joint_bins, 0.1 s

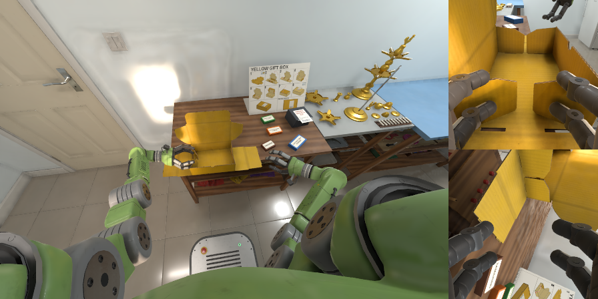R joints 52 -27 50 73 109 -122 -55, 449 -297 875, 66 64 -39, 15 40 90, 59, tips 18 -38 147, 18 38 147, -18 38 146, -18 -38 146. L joints 17 25 24 21 117 -128 21, 549 102 837, -2 -97 -23, -100 2 -1, 68, tips 19 41 147, 18 -42 147, -18 -37 146, -18 38 146. Torso joints 679. Base. Head -8 55. Camera 101 -10 1515, 57 -8 -82, -14 -99 0

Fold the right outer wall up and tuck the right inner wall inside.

129 127 127 129 129 129 123 120 128 128 128 128 128 128 128 128 128 128 128 128 128 128 128 128 128 128 128 106 128 128 128 128 128 128 128 128 128 128 128 128 128 128 128 128 128 128
